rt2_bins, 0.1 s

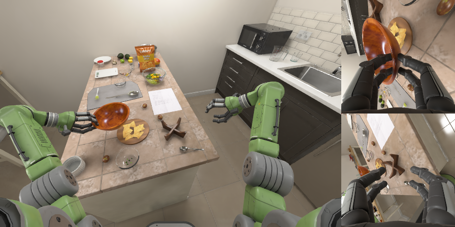R 591 -216 177, 24 66 -71, -25 -66 -71, 53, tips 18 -35 147, 18 35 146, -18 34 147, -18 -35 146. L 538 390 151, 43 -60 -68, -38 56 -74, 2, tips 19 4 144, 18 -15 145, -18 -14 145, -18 6 146. Base. Head 0 45. Camera 116 1 650, 71 0 -71, 0 -100 0

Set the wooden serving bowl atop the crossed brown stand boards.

0 128 128 128 128 128 128 147 128 128 128 128 128 128 128 128 128 128 128 128 131 112 131 128 128 122 255 128 128 128 128 128 128 128 128 128 128 128 128 128 128 128 128 128
